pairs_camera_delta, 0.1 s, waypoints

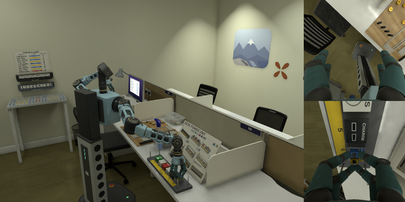R 169 470 1423, 5 99 10, 90 -9 42, 12, tips 18 -14 130, 19 14 130, -19 6 130, -19 -4 130. L -434 -85 2233, 2 96 29, 91 11 -40, 112, tips 19 66 131, 19 -66 131, -19 -66 131, -19 66 131. Base. Camera 1672, -2 -96 -28

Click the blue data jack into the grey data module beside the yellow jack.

R: position x=-1 y=-2 z=+0 rotation rx=-0.2 ry=+0.0 rz=-0.2 grip=+16 thumb thumb_x=+0 thumb_y=-9 thumb_z=+1 index index_x=+0 index_y=+9 index_z=+1 middle middle_x=+0 middle_y=+13 middle_z=+0 ring ring_x=+0 ring_y=-15 ring_z=+0 | L: position x=-1 y=+0 z=+0 rotation rx=-0.1 ry=+0.0 rz=-0.1 | base forward=+0 left=+0 turn_left=+0.0
